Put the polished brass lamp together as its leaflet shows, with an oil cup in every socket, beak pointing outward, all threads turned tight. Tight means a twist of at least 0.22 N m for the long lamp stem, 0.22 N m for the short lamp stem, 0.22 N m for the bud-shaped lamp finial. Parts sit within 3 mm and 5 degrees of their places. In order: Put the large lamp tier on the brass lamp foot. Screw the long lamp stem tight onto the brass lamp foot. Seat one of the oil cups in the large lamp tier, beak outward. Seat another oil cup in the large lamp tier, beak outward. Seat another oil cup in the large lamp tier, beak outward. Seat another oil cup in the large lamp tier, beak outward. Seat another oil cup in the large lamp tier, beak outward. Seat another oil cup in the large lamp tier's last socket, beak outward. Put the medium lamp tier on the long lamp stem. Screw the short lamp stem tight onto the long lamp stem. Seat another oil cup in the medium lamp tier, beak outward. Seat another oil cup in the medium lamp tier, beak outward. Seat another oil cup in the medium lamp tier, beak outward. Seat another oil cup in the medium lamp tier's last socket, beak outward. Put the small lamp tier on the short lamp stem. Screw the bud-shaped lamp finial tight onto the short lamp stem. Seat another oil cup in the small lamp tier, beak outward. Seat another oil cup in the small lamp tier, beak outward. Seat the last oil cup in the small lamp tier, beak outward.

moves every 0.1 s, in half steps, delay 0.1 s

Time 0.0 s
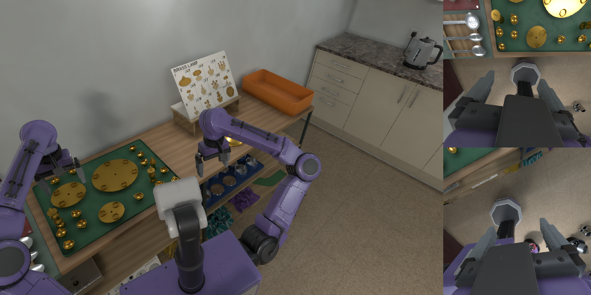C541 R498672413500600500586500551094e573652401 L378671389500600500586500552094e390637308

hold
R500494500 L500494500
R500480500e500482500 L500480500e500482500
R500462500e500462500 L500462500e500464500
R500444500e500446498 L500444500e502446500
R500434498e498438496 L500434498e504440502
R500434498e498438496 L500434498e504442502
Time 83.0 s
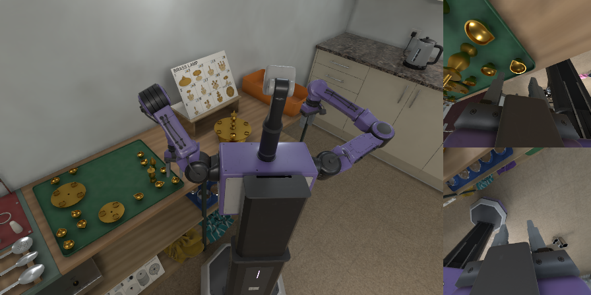C541 R617702525500600499588500547042e669664462 L451741464497591459600500491054e446619443

L500500500
hold
L500508502500506500500
L500520502500516502500
L500536504500520502500e492520533
L500544504e491526539
L500544502500508500500e489526537
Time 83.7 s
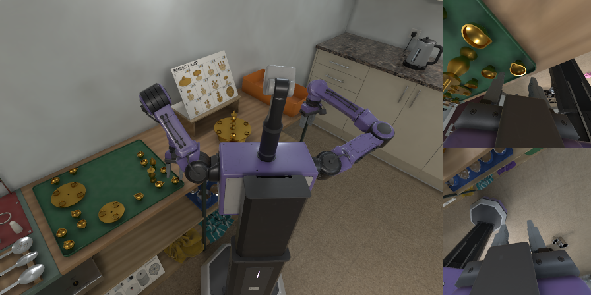C541 R617702525500600500588500547042e669664462 L451745464493591459599501484054e446622448

L498536502
L498526500502502500500
hold
L500506500502500500460
L500504500500500500460
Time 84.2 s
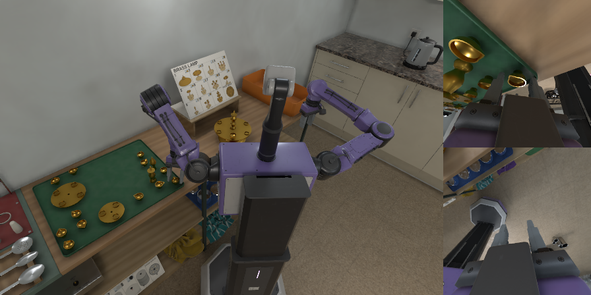C541 R617702525500600500588500547042e669664462 L450751465492591460598501481054e445625452

L500502500500500500460
L500502500500500500490
L500502500500500500490
L500502500500500500490
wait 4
L500484500
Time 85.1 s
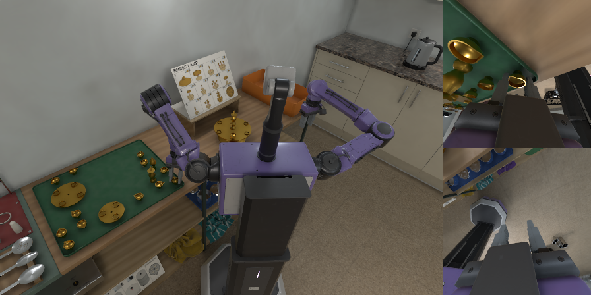C541 R617702525500600500588500547042e669664462 L451751465492591460598501481036e445625452

L504464504500498498500
L516446521500492498500
L531440544500480498500
L552438577500464500500e518488501
L569438603500446500500e524496522
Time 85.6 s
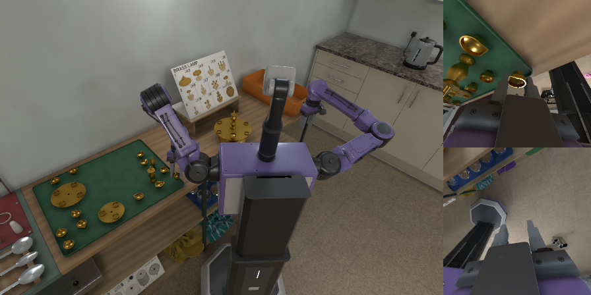C541 R617702525500600500588500547042e669664462 L454742470496591460600500490036e447621448

L583442622500432500500e529502538
L590446632500424498500
L594454638500416498500
L596458640502412498500
L596466642502408498500
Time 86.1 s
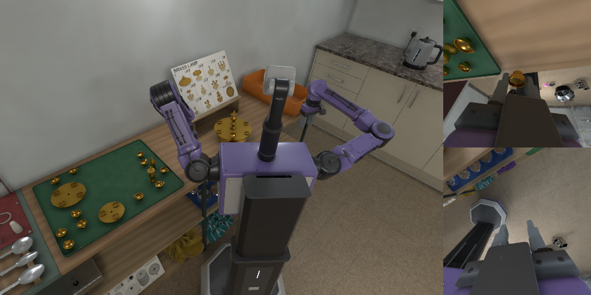C541 R617702525500600500588500547042e669664462 L471731496516591462591501541036e455622458

L597470646502408498500
L595476648502408498500
L595480650502408500500
L593486648502412500500
L590490644502418500500
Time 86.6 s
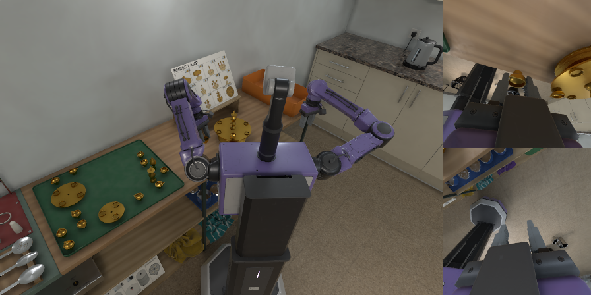C541 R617702525500600500588500547042e669664462 L488727522533591477555501583036e463625467

L582496633502430498500
L570500615502442498500
L554502588502462498500
L539502563502476500500
L523502538
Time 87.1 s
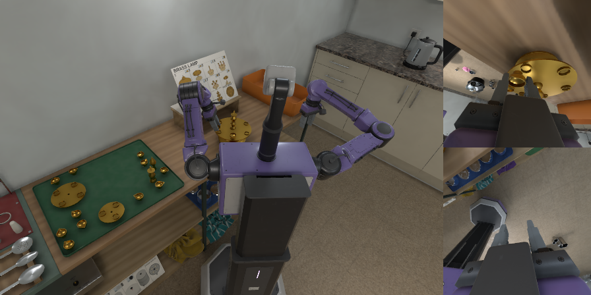C541 R617702525500600500588500547042e669664462 L504726547540591493516500599036e475634478

hold
hold
hold
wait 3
L498512500
L496524500
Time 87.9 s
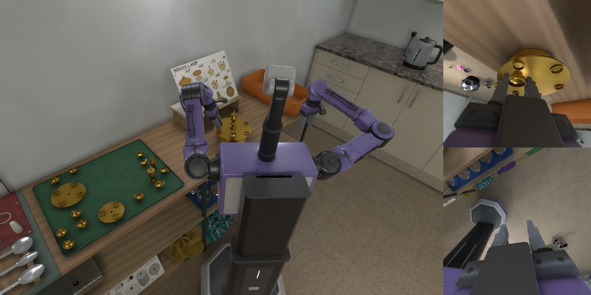C541 R617702525500600499588500547042e669664462 L505726550540591495514500599036e476635479

L496532500500502500500
L496532502
L498526502
L500520500
hold
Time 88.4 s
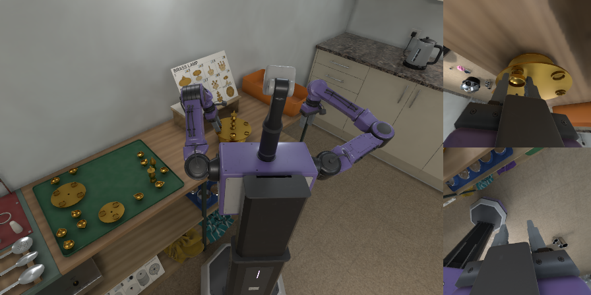C541 R617702525500600500588500547042e669664462 L505732550540591494515500599036e475638482

hold
hold
hold
hold
L498500502500500500510
L498498502
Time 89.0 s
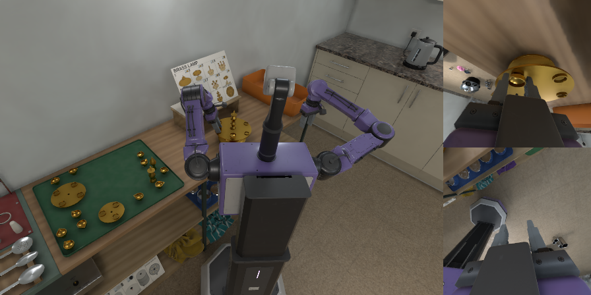C541 R617702525500600500588500547042e669664462 L505733550540591494515500599036e475638482

L498496502
L500492500
L500478498
L498464498
L482450497500496500500
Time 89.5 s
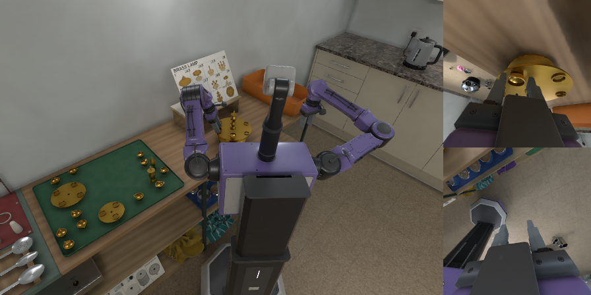C541 R617702525500600499588500547042e669664462 L504731550540591494515500599046e475637481

L458444495500492500505
L415446492500484502500
L377454487500476502503
L348464481500470502500
L336472474500466502500
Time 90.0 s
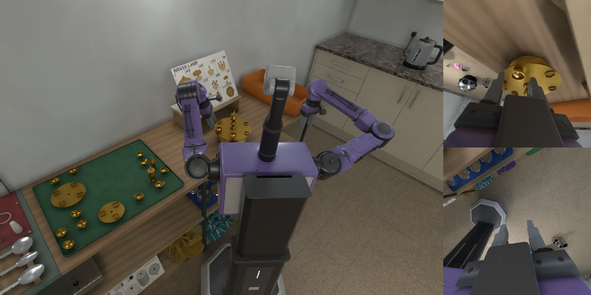C541 R617702525500600499588500547042e669664462 L491721548540592498505500600053e468630474

L331478468498462504500
L331482464498458504500
L331486458498456504500
L330490454498454504500
L332494446498452504500
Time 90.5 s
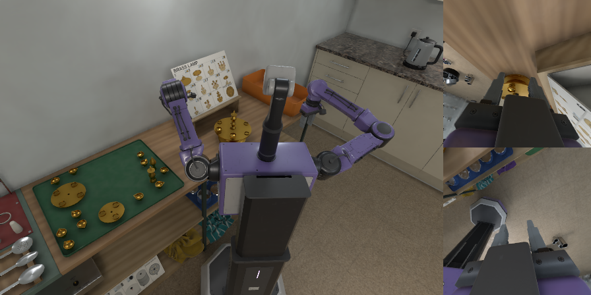C541 R617702525500600499588500547042e669664462 L457717542537592509478500598053e455626464

L333496442496448506500
L337498433496446506500
L340498427496444506500
L344502419496442504500
L345504413496440504500
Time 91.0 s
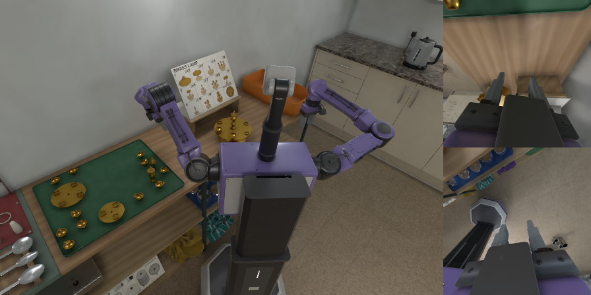C541 R617702525500600499588500547042e669664462 L424716529529594519445500583053e447625454

L349508404496438504500
L354510398496438506500
L362512389494436504500
L367514383494436504500e484500475
L373516377494436504500e489502487
